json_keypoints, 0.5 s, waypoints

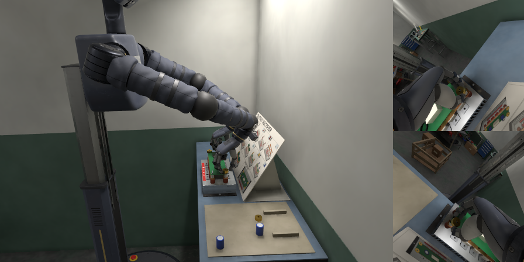R 454 -33 959, 0 0 -100, -98 -18 0, 25, tips 15 26 124, 24 67 126, 6 67 126, -10 40 66, -21 39 60. L 448 185 958, -1 0 -100, 94 -34 0, 17, tips 16 -31 124, 24 -61 125, 6 -64 125, -10 -43 56, -22 -42 51. Base. Camera 369 -1039 1475, -3 95 -32, 100 2 -4
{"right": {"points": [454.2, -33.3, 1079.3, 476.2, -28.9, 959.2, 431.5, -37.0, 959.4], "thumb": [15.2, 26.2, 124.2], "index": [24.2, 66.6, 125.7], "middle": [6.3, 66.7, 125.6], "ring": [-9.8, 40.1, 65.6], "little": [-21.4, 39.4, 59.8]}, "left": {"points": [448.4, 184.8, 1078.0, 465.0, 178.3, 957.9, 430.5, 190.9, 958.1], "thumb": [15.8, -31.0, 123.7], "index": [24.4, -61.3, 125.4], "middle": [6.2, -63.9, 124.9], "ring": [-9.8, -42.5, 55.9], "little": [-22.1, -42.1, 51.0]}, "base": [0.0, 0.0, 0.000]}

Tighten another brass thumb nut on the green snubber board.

{"right": {"points": [454.2, -32.5, 1077.1, 466.4, -28.8, 957.1, 442.6, -35.5, 957.1], "thumb": [15.3, 33.1, 122.8], "index": [23.4, 58.7, 124.5], "middle": [6.4, 60.5, 124.1], "ring": [-9.8, 40.0, 65.5], "little": [-21.3, 39.7, 59.3]}, "left": {"points": [448.4, 184.4, 1077.7, 458.0, 180.4, 957.7, 437.7, 187.9, 957.8], "thumb": [15.2, -43.9, 119.7], "index": [22.9, -54.2, 123.3], "middle": [6.0, -57.8, 122.7], "ring": [-9.9, -42.3, 55.9], "little": [-21.5, -41.3, 50.7]}}
